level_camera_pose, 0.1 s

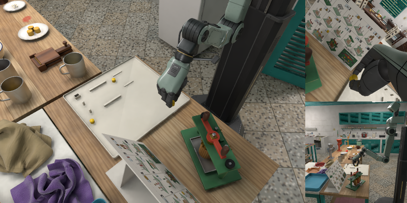R 74 631 493, -1 100 0, -63 0 -78, 5, tips 19 39 148, 21 73 150, 8 54 76, -13 51 67. Base. Camera 823, 0 79 61, 100 0 0
R518658373499600500437500422005t500500500i500500500m500500500r500500500 B500500500

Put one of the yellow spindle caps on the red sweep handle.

R529653362500600500437500422000t501512497i502487496
